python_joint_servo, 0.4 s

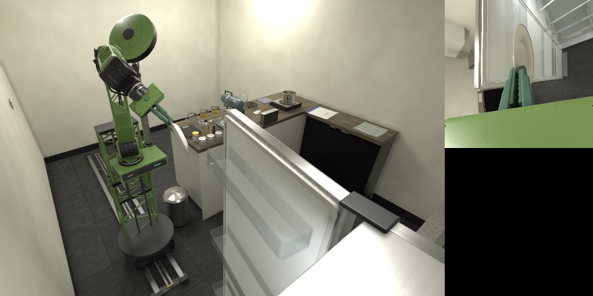R joints 14 19 70 41 56 -15, 933 -85 824, 69 38 -62, 1 -86 -52, 4. Torso joints 816. Base. Camera 1634 -442 1206, -66 54 -53, 63 77 0
arm.servo_j([0.245, 0.334, 1.226, 0.707, 0.969, -0.257])
arm.gripper.move(0.004)
torso.move(0.816)
base.move(0.000, 0.000, 0.000)

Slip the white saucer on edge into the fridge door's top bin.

arm.servo_j([0.146, 0.432, 1.078, 0.631, 0.944, -0.127])
arm.gripper.move(0.000)
